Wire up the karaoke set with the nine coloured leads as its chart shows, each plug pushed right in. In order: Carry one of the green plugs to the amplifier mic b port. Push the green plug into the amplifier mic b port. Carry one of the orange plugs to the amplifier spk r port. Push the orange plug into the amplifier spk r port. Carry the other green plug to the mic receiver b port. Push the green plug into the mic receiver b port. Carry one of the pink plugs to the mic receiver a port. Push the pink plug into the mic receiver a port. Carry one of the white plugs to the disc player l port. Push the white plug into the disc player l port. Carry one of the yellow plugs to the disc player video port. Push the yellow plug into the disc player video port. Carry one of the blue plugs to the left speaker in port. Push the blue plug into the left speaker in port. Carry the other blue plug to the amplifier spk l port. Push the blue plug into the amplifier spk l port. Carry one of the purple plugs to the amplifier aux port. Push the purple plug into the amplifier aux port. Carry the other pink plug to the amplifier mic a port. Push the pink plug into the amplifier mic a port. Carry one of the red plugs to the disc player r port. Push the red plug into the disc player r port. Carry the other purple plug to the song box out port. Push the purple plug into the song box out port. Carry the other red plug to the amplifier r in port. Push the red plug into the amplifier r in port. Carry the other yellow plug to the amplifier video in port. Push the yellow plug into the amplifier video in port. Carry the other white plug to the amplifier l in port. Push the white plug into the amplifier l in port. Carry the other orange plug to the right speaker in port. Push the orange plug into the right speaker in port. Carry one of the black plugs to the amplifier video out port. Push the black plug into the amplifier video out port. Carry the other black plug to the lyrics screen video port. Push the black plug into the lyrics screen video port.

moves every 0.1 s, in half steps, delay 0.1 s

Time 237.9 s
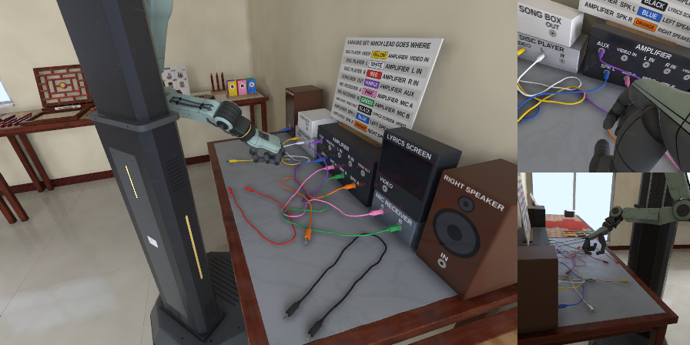C529 R500610467497595530600501507009t522536629i524576630m507552590r487548580e399539484

R446502515500454500500
R455504510501460502500
R464502506501466502500
R472502505501474502500
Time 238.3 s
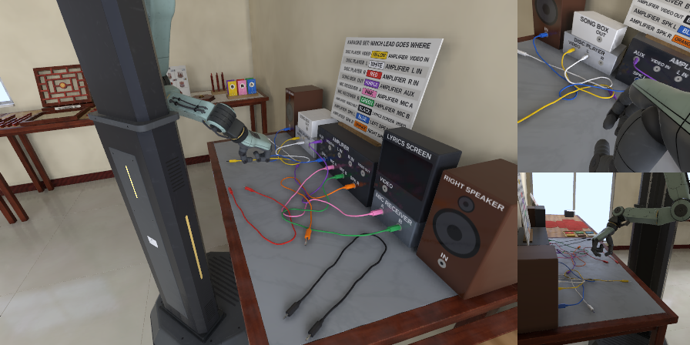C529 R489610470490596527592499538009t522536629i524576630m507552590r487548580e402539491

R480502503501482502500
R490502501
hold
hold
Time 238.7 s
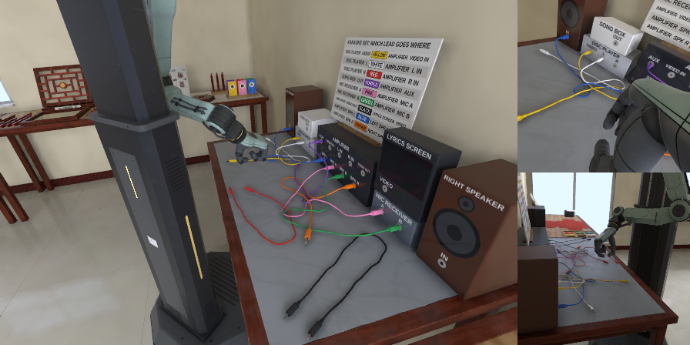C529 R485610471487596526588499548009t522536629i524576630m507552590r487548580e404540492

hold
B494500494
B481500483
B468501470
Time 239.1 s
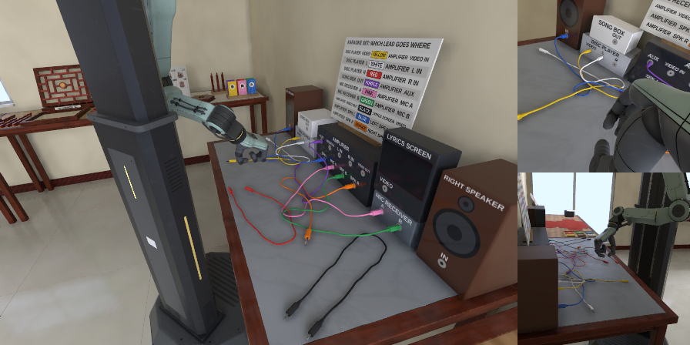C529 R485611469486596526588500547009t522536629i524576630m507552590r487548580e404540491

B458502459
B454502456
B455502458
B461501464
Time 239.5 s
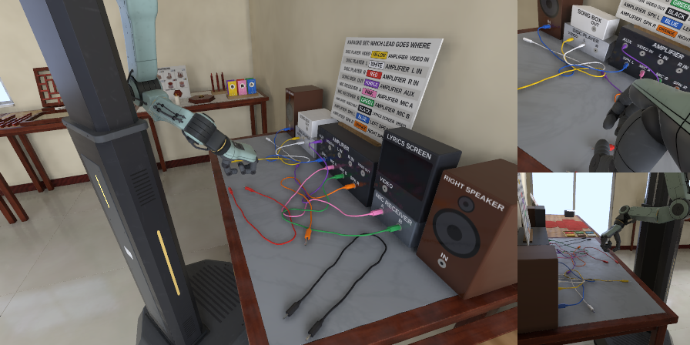C529 R475610446490596528593500536009t522536629i524576630m507552590r487548580e399540479

B473501475
B487500488
hold
hold
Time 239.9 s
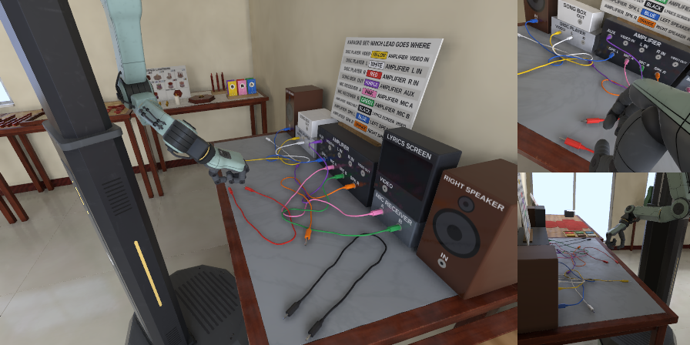C529 R469610435492595529596499530009t522536629i524576630m507552590r487548580e395540472

hold
hold
R497498497500498500500
hold
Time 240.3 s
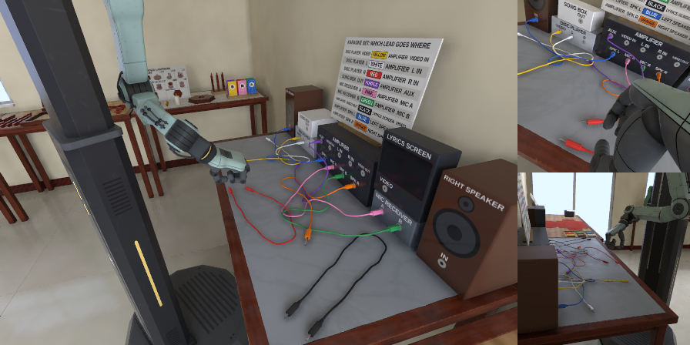C529 R470611436491596528595500530009t522536629i524576630m507552590r487548580e394540472

hold
R505510502
R505520502
R503528501
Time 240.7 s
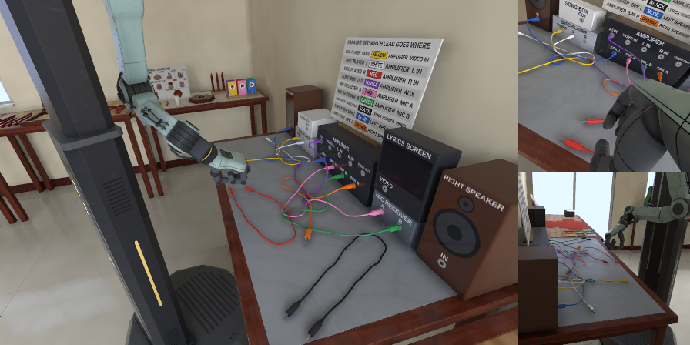C529 R470612436491596528595500531009t522536629i524576630m507552590r487548580e394540471

R502530499
R500528500
R500522500
R500512500
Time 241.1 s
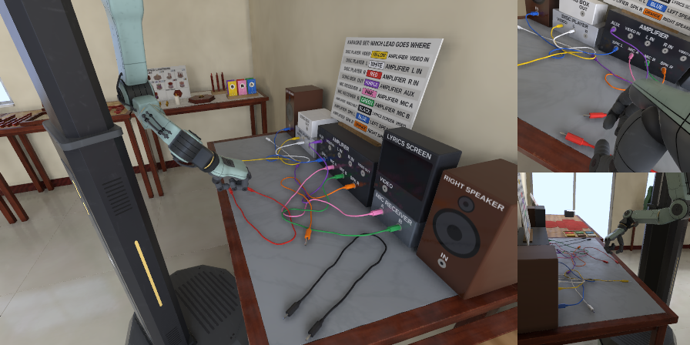C529 R470618436491596528595500531009t522536629i524576630m507552590r487548580e395541470

hold
hold
hold
hold
R496504514500502500500
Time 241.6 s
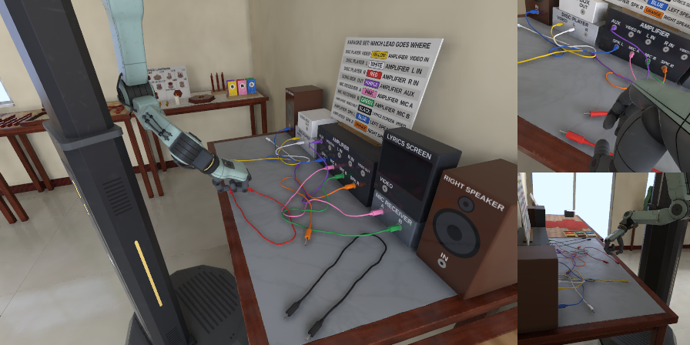C529 R470619436491596528595500531009t522536629i524576630m507552590r487548580e395541469

R490508527
R487512530500502500500
R487516530
R490522527500502500500
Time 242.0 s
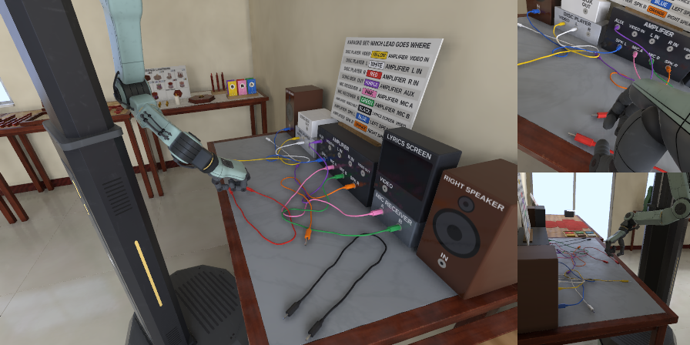C529 R469621441491596528596500529009t522536629i524576630m507552590r487548580e391539471

R495524517
R497524510
R498522505
R499516503
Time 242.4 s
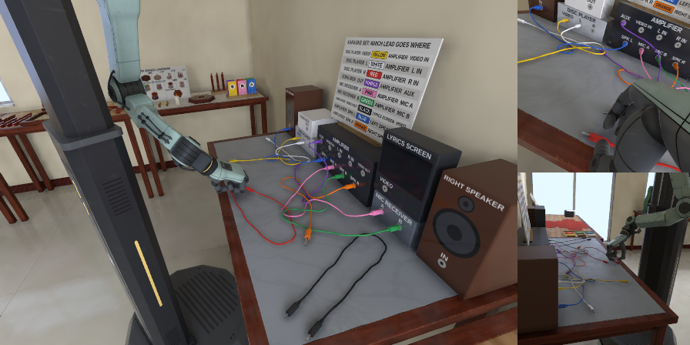C529 R467626445491595528596500528009t522536629i524576630m507552590r487548580e388538470

R500510500
hold
R501502497
hold
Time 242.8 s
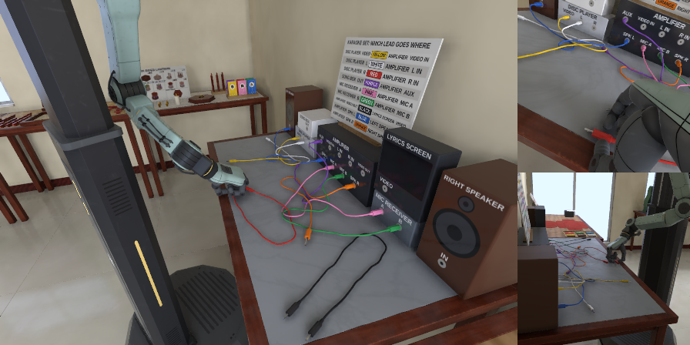C529 R467629445491596528596500528009t523537628i524576630m507552590r487548580e388538470

R500502500
Rt499502500i500498500
Rt499505500i500495500
hold
R500504500i501495500
Ri501495500
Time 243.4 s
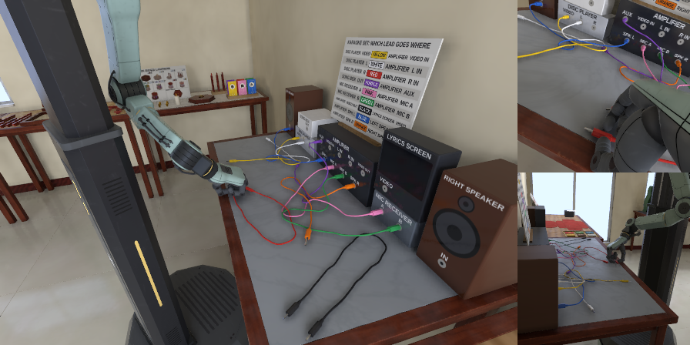C529 R467629445491596528596500528003t522540628i524573630m507552589r487548580e388538470

hold
Rt500502501i500495501
Rt500501499i500497498r500500499
Rt501509495i501491494m501500497r500500497
Rt502516491i503485490m501500496r500500496
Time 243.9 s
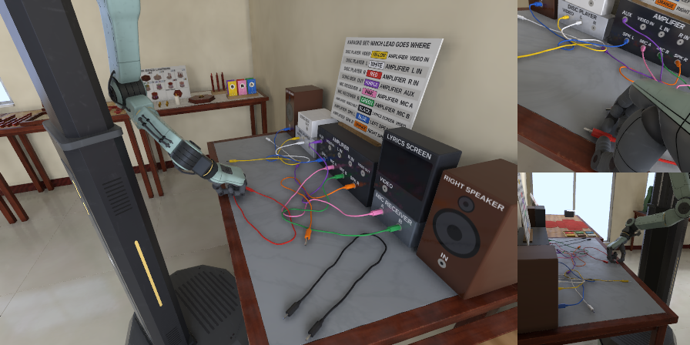C529 R467629445491596528596500528000t522542628i525568631m507552589r487548580e388538470

Rt502517491i503484490
Rt502518491i503484491m500500496r500500496
Ri502484491m500500496
Rt502519491m500500496r500500497
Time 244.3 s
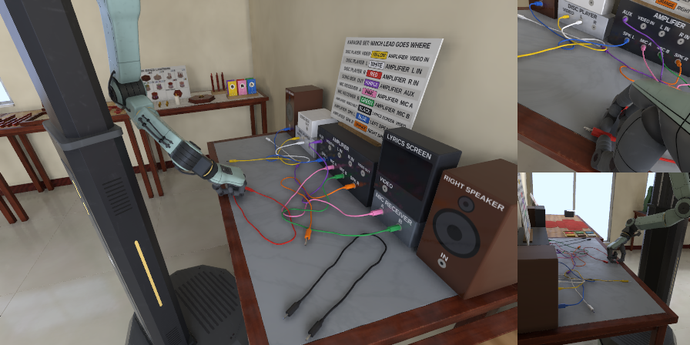C529 R467629445491596528596500528000t523543627i526566629m508552585r487548575e388539470

Rm500500496r500501497
hold
Rm500500496r500501497
R500498500
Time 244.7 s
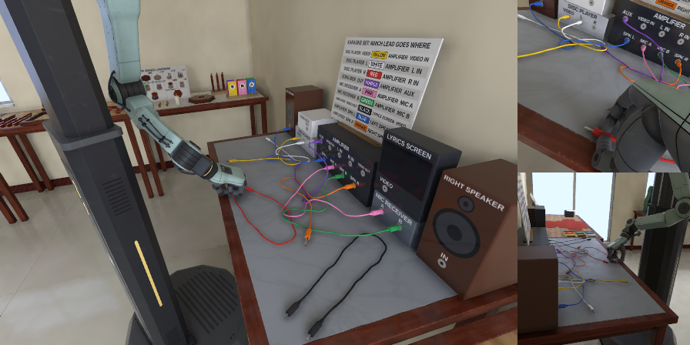C529 R467629445491596528596500528000t522544627i525567630m508552580r487549571e388538470

R503484501m500501497r500501497
R507468502501498504500t503516491
R517456505503494509500t502512494i502488494m500501498r500501498
R527450510505490513500t502509495i502491495m500501498r500501498
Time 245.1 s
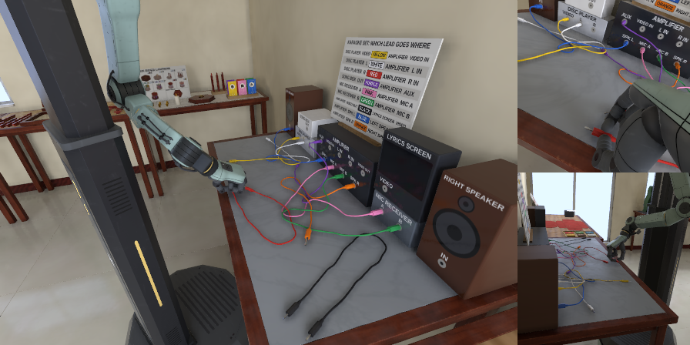C529 R468625446490595528596501529000t522544628i525567630m508553576r487550568e387538469

R534454513503488516500t502511494i502489494m500501499r500502499
R539460516502488518500t502513493i503487493r500501500
R545464518501490521500t502515492i503485491m500500501
R549466525499492522500t502517491i502483490
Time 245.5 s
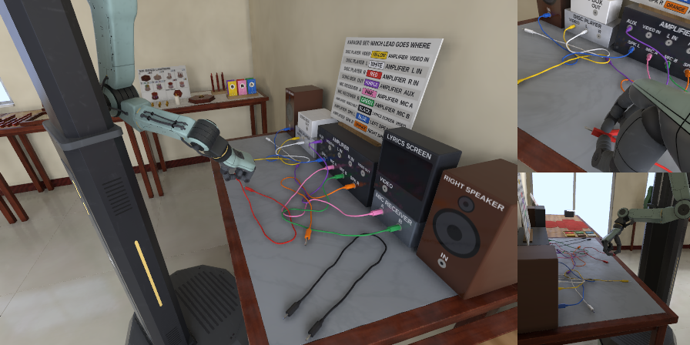C529 R474615448476593528592512537000t522544628i526567630m508554575r487552567e387542455

R553466530499494522500t503518489i500483489
R554464534497498522500
R556460546494506519500
R550460559490514514500
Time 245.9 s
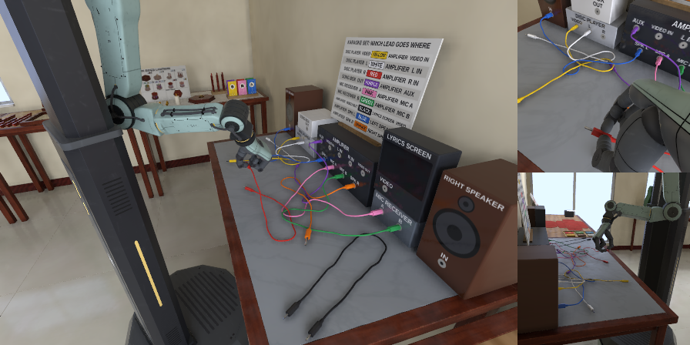C529 R485607455459588525587529541000t522544628i525567630m508554576r487552567e399548441

R535468568491520510500
R521476573493524505500
R508484578494524500500
R498492579496524499500
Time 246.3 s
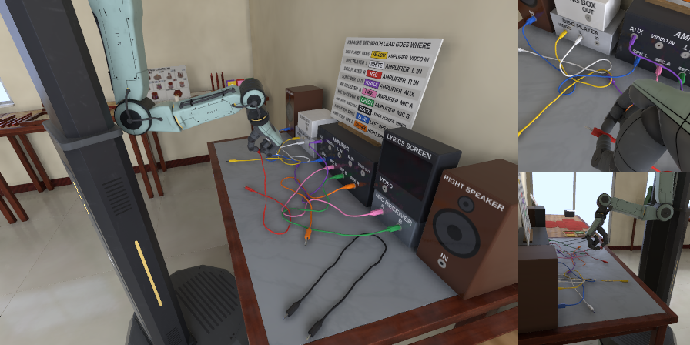C529 R493600469455586524588539526000t522544628i525567630m508554576r487552567e408549435

R492498579497524499500
R490502580497522499500
R485504579499522498500
R484506582499522498500
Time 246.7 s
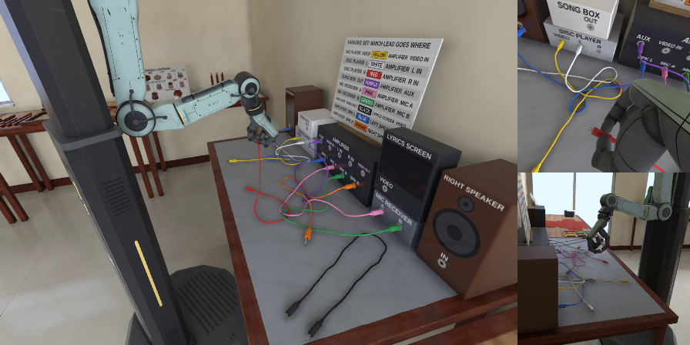C529 R493599485459587527591539510000t522544628i525567630m508554576r487552567e409549430

R484506582499522498500
R483508584499524498500
R483512584499526498500
R485512584499528498500
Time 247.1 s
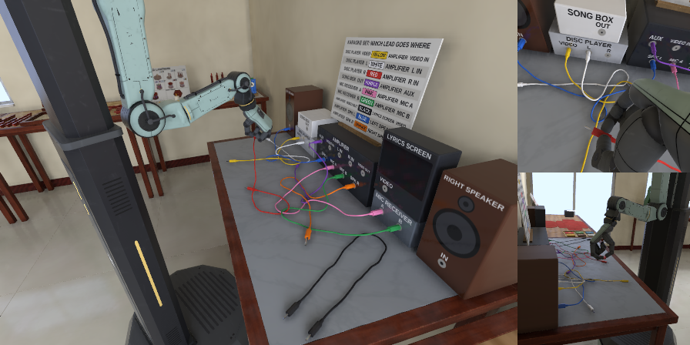C529 R489601506467589532592538491000t522544628i525567630m508554576r487552567e415550429

R489512578499530498500
R495512565499530496500
R506510547499532496500
R516508528499532496500
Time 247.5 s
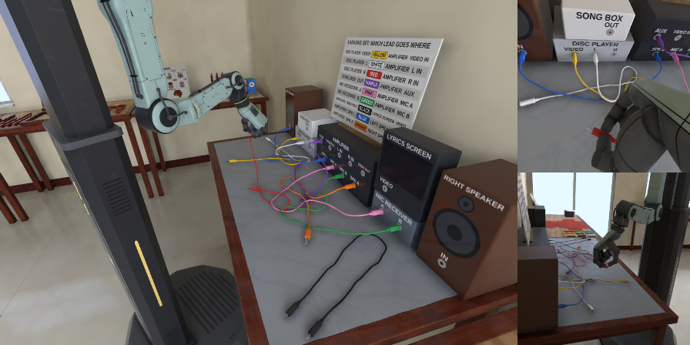C529 R487604524477590537589535470000t522544628i525567630m508554576r487552567e423551437

R529506509499534496500
R541506490497538497500
R556504472496544495500
R567504462495548493500
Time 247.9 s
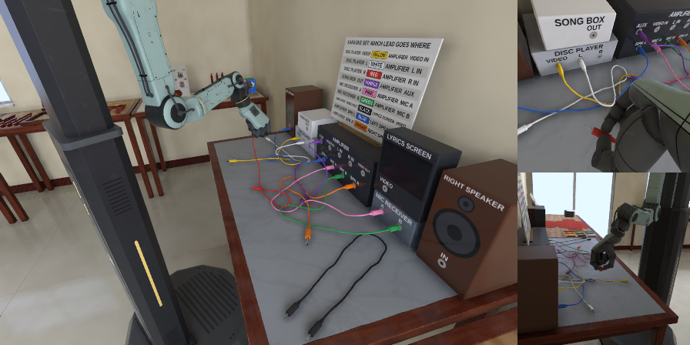C529 R494605526491591540578532446000t522544628i525567630m508554576r487552567e427550443

R575504455493552492500
R580506455488554491500
R582512463488556491500
R577520473488552491500
